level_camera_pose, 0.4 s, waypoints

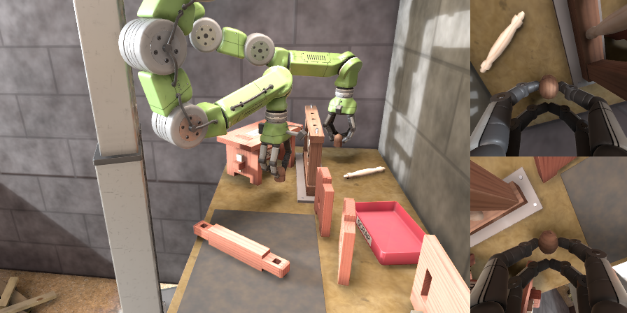R 107 439 942, 0 100 0, -55 0 -83, 26, tips 18 -21 146, 18 21 147, -18 6 142, -18 -5 142. L 368 439 1211, -1 100 0, -89 -1 46, 25, tips 18 20 147, 18 -21 147, -18 -6 141, -18 6 141. Base. Camera 534, -1 39 92, 100 2 0
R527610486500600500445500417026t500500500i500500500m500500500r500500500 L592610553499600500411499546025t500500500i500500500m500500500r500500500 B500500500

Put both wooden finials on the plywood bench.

R528626486499600500426500433011t501519492i498472488m500490495r500510495 L593626551500600500422500562010t500480491i500527489m500511495r500489495
